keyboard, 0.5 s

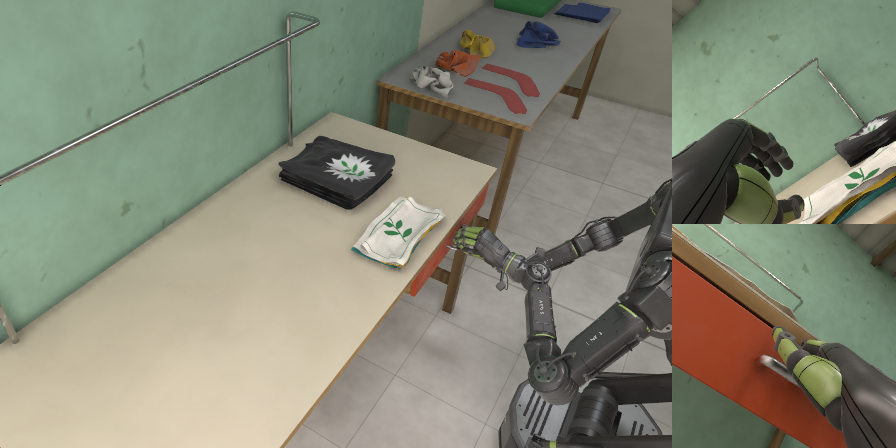R 458 1278 1450, -80 38 46, -32 -93 19, 0, tips 64 96 80, 23 77 104, 5 84 111, -14 77 105, -32 102 103. L 397 1039 1199, -65 54 53, 42 84 -34, 29, tips 15 -25 124, 21 -68 126, 4 -68 125, -12 -68 121, -28 -71 109. Base. Camera 1968, 2 63 77, 100 -3 0

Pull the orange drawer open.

R> d1 f16 s1 l1
